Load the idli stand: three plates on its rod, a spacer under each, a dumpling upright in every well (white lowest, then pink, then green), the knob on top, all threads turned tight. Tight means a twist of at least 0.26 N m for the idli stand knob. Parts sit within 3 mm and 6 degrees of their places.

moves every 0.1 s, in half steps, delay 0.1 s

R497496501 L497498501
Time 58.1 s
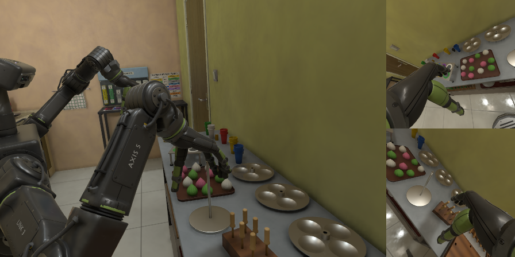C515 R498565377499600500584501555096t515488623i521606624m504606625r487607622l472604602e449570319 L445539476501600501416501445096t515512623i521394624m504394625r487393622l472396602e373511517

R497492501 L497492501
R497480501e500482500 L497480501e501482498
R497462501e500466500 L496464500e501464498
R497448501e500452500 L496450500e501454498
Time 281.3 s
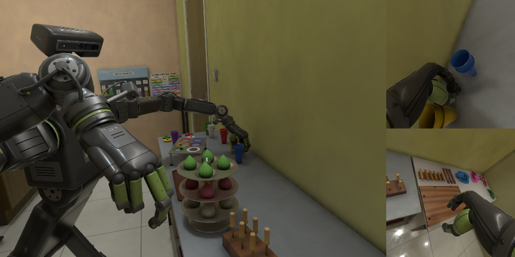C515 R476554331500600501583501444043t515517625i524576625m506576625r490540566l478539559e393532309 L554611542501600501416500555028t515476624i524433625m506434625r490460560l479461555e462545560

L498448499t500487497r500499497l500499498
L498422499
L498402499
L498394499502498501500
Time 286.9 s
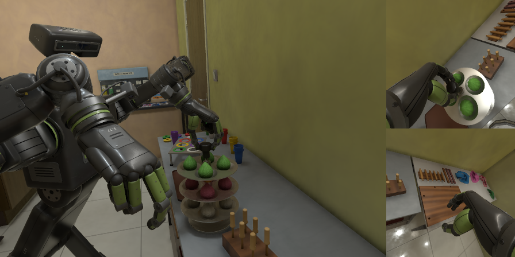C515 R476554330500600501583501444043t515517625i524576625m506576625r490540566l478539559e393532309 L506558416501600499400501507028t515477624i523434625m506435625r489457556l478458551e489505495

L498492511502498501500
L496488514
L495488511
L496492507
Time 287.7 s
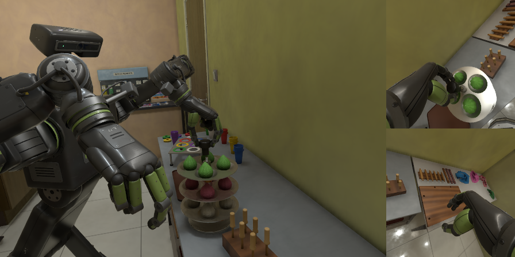C515 R476554330500600501583501444043t515517625i524576625m506576625r490540566l478539559e393532309 L505556418501600500400501506028t514477624i524434625m506434625r489457556l478458551e488504497

L499500506
hold
L499500506
hold
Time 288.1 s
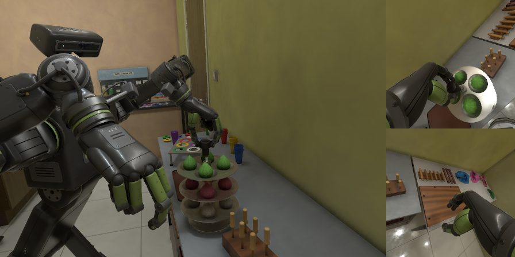C515 R476554330500600501583501444043t515517625i524576625m506576625r490540566l478539559e393532309 L506556419501600500400501506028t514477624i524434625m506434625r489457556l478458551e488504497

hold
hold
L500494493
L501492487
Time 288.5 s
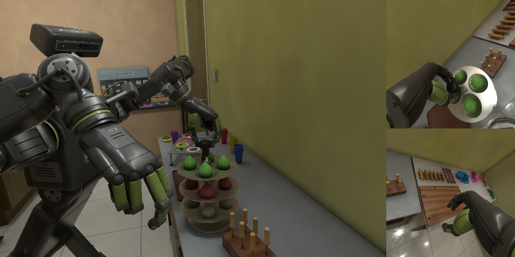C515 R476554330500600501583501444043t515517625i524576625m506576625r490540566l478539559e393532309 L506556419501600500400501506028t514477624i524434625m506434625r489457556l478458551e488504497

L499498490
L499506497
L499508502
L500508504
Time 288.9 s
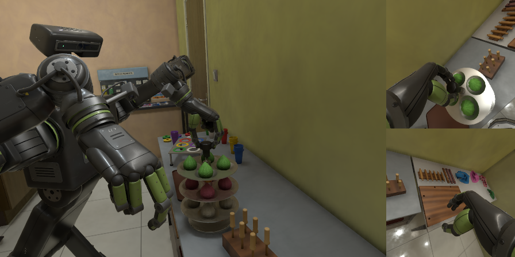C515 R476554330500600501583501444043t515517625i524576625m506576625r490540566l478539559e393532309 L506557416500600501400500506028t514477624i524434625m506434625r489457556l478458551e489504495

L498508503
L499510502
L499508502
L498508503
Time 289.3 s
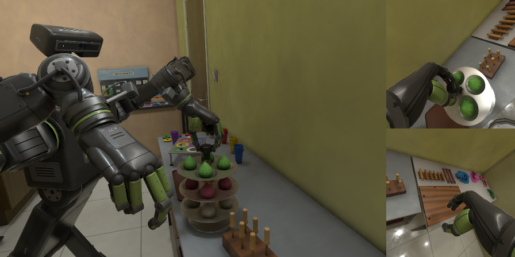C515 R476554330500600501583501444043t515517625i524576625m506576625r490540566l478539559e393532309 L506559416501600500400501506028t514477624i524434625m506434625r489457556l478458551e489505495

hold
hold
hold
L497500501500522500500t502472491i499511496m500514494r500500501e499500516
L497500501500548500500t504465487i498515495m500517492
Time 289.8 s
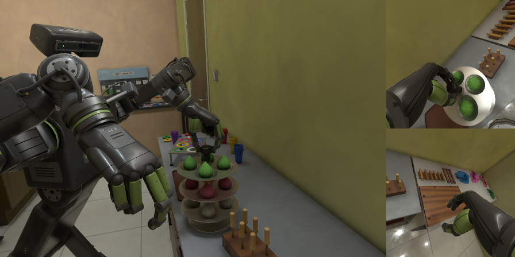C515 R476554330500600501583501444043t515517625i524576625m506576625r490540566l478539559e393532309 L506560417501600500400501506028t514477624i524434625m506434625r489457556l478458551e489506495

L496500502499576502500t504464487i498515495m500518492
L496500502499596502500t505464487
L496500502500602500500m499519492r500500499e507546568
L494500501500600500500
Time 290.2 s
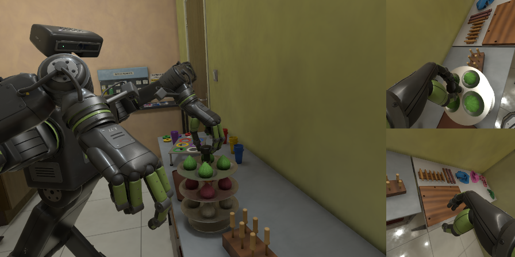C515 R476554331500600501583501444043t515517625i524576625m506576625r490540566l478539559e393532309 L506560416500600501416500554026t513476624i524434625m507434625r490457556l478458551e491512507

L494500501498598499500
L493500503498594499500
L495500504500594500500
L495500504499596502500
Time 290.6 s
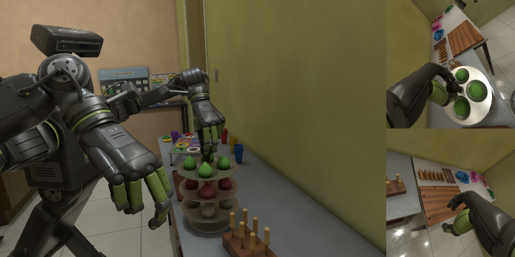C515 R476554330500600501583501444043t515517625i524576625m506576625r490540566l478539559e393532309 L506560417502600501472500596026t513476624i524434625m507434625r490457556l478458551e493522515

L495502504499600502500
L495502504500604500500
L495502504500608500500
L497500505500610500500e508508401
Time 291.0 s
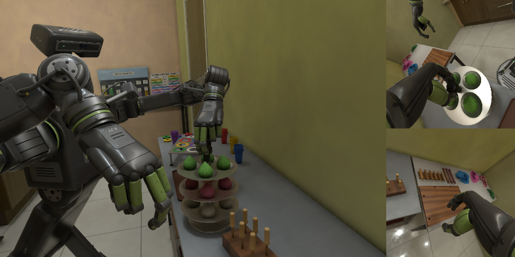C515 R476554330500600501583501444043t515517625i524576625m506576625r490540566l478539559e393532309 L505560417502600500543499590026t513476624i524434625m507434625r490457556l478458551e496532506

L496500507502600501500t506464486i497515495
L496500507503580499500
L497500505500554500500t504477493i499509497m499512495e495486445
L497500505500526500500t500496499i500502499m500502499
